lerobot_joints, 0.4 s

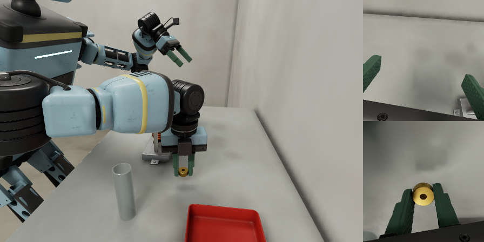R joints 109 29 -93 78 -93 84 -52, 585 -180 896, 0 0 -100, 98 18 0, 26. L joints 81 47 -30 125 -127 95 38, 543 248 1118, 72 -16 -67, -22 -97 0, 110. Torso joints 432. Base. Camera 628 -630 1251, -10 90 -42, 99 11 1
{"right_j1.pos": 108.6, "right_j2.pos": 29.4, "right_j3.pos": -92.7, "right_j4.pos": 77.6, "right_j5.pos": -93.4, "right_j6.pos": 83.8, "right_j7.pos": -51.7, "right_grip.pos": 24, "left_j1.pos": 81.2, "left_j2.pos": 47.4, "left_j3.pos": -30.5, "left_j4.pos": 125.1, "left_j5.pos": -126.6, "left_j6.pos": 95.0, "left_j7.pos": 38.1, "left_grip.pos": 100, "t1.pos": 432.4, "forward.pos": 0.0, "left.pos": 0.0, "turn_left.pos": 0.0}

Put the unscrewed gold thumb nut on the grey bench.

{"right_j1.pos": 105.6, "right_j2.pos": 28.8, "right_j3.pos": -93.6, "right_j4.pos": 75.8, "right_j5.pos": -95.5, "right_j6.pos": 80.6, "right_j7.pos": -50.6, "right_grip.pos": 0, "left_j1.pos": 81.2, "left_j2.pos": 47.4, "left_j3.pos": -30.6, "left_j4.pos": 124.9, "left_j5.pos": -126.6, "left_j6.pos": 94.9, "left_j7.pos": 38.0, "left_grip.pos": 100, "t1.pos": 432.5, "forward.pos": 0.0, "left.pos": -0.1, "turn_left.pos": 0.0}
